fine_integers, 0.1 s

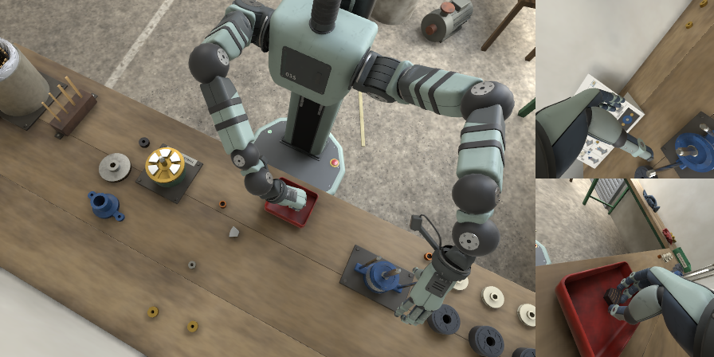R 434 135 30, -1 0 -100, -39 92 1, 18, tips 13 21 104, 21 59 106, 5 44 105, -8 36 47. L 567 449 244, -1 1 -100, -100 0 1, 81, tips 13 10 103, 18 -89 104, 3 -89 105, -11 -90 102. Base. Camera 765 198 994, -35 -16 -92, -47 88 3
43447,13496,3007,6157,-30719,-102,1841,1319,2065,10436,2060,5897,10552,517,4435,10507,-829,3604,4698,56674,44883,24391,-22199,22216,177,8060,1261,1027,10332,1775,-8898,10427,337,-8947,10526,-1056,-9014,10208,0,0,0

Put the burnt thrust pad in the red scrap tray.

43455,13574,2076,6156,-30734,-90,360,1369,2465,10386,1910,5547,10502,522,4387,10407,-827,3607,4690,56653,44920,24389,-22202,22216,167,8060,1259,1027,10332,1776,-8898,10427,337,-8947,10526,-1057,-9014,10208,-5,-2,-4
